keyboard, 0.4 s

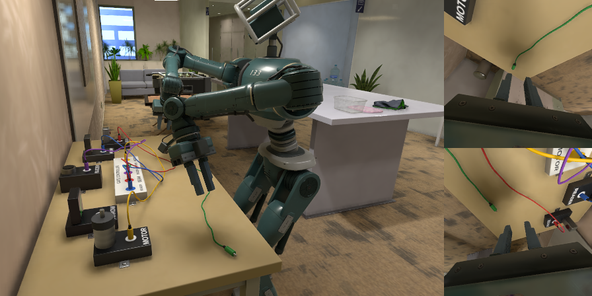R -236 318 1217, -26 87 43, -93 -11 -34, 27. L -36 332 674, 34 87 -36, 68 4 74, 27. Base. Camera 460, 1 32 95, 100 -2 0

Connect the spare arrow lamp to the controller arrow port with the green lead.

R> d40 f43 w38 i13 q5 j1 L> d42 f31 s59 k7 e2 l10
